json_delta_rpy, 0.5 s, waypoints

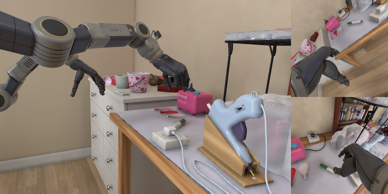R 801 -105 163, 34 25 -90, 62 -78 2, 25, tips 15 19 125, 15 75 126, 6 44 74, -10 40 66, -21 39 60. L 519 110 117, 0 0 -100, -100 0 0, 96, tips 15 12 123, 21 -106 124, 4 -106 125, -13 -107 122, -28 -104 102. Camera 346 -777 298, 43 88 -21, 90 -43 3

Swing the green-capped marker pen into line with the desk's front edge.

{"right": {"position": {"x": -0.3, "y": 0.5, "z": -45.6}, "thumb": {"thumb_x": -0.1, "thumb_y": 0.0, "thumb_z": 0.0}, "index": {"index_x": 0.3, "index_y": 0.0, "index_z": -0.2}, "middle": {"middle_x": 0.0, "middle_y": 0.2, "middle_z": 0.1}, "ring": {"ring_x": -0.1, "ring_y": 0.1, "ring_z": 0.1}, "little": {"little_x": 0.8, "little_y": 0.0, "little_z": 0.1}}, "left": {"position": {"x": -0.2, "y": -0.2, "z": -45.0}}}
